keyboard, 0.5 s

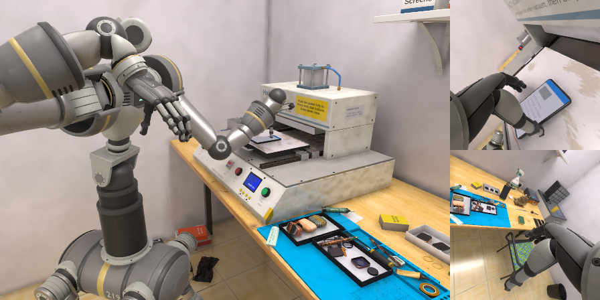R -122 161 561, 0 100 0, 93 0 -36, 81, tips 13 -10 103, 18 89 104, 3 90 105, -11 90 102, -24 88 86. L 174 382 1280, 0 100 1, 41 1 -91, 78, tips 13 6 104, 20 -84 105, 5 -84 105, -8 -34 55, -18 -33 50. Camera 1333, -1 34 94, 100 2 0

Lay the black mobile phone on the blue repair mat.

L> a1 f5 w1
